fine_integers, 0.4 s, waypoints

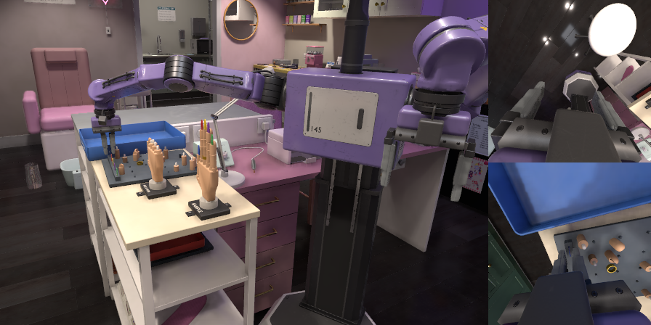R 295 -774 55, 0 0 -100, -83 56 0, 14. L 504 248 245, 0 0 -100, 0 -100 0, 94. Base. Camera 1115 268 475, -81 -47 -35, -51 86 2
29500,-77414,5537,-14701,27762,13,1447,50445,24758,24456,-31409,-8,-13,9400,0,0,0

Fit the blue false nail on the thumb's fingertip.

29504,-77397,5347,-14700,27762,-7,1047,50439,24797,24441,-31415,-9,-14,9400,0,0,-2
